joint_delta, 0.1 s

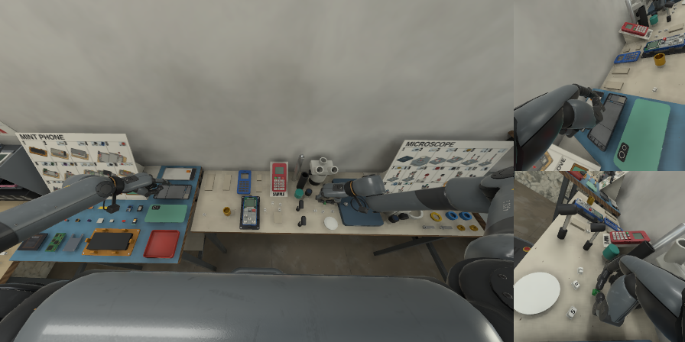R joints 57 66 -122 81 19 26 37, 459 -308 17, -1 0 -100, 36 93 0, 0, tips 17 36 108, 25 56 109, 6 44 67, -13 41 60. L joints -21 84 -13 113 90 -27 -28, 425 417 141, 1 0 -100, -82 57 -1, 0, tips 35 -77 95, 30 -110 121, 6 -40 65, -13 -37 59. Torso joints 775. Base. Camera 122 1 758, 56 1 -83, 2 -100 0

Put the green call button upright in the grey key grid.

R539550492579481464529501t501503499i500497498m500500500r500500500 L499500501500501501499500t500500500i500500500m500500500r500500500 B500500500
